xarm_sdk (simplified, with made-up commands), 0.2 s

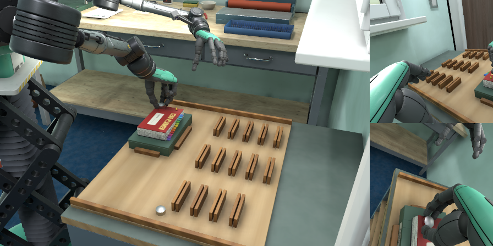R 424 -32 85, 2 2 -100, 73 68 3, 15, tips 15 32 124, 24 61 125, 7 64 125, -10 41 61, -21 40 55. L 573 128 137, -14 -61 -78, -55 71 -45, 96, tips 15 12 123, 21 -106 124, 4 -106 125, -13 -107 122, -28 -104 102. Base. Camera 446 -974 580, 5 86 -52, 100 -6 0
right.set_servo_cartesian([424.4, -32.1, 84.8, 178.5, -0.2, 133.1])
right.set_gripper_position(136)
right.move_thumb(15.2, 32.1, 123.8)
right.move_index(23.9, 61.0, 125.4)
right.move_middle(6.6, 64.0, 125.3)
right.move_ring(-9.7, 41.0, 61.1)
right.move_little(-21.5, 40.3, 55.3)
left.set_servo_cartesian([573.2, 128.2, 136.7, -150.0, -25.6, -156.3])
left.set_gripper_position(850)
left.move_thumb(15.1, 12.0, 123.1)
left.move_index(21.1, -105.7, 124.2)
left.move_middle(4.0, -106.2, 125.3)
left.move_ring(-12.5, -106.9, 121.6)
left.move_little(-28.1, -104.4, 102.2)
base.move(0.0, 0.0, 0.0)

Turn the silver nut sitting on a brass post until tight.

right.set_servo_cartesian([425.4, -31.5, 84.4, 178.4, 0.3, 110.1])
right.set_gripper_position(5)
right.move_thumb(15.7, 36.8, 122.8)
right.move_index(23.5, 59.7, 125.1)
right.move_middle(5.6, 59.0, 124.3)
right.move_ring(-9.7, 42.0, 59.1)
right.move_little(-21.5, 40.3, 54.3)
left.set_servo_cartesian([573.2, 128.6, 136.7, -150.0, -25.6, -156.3])
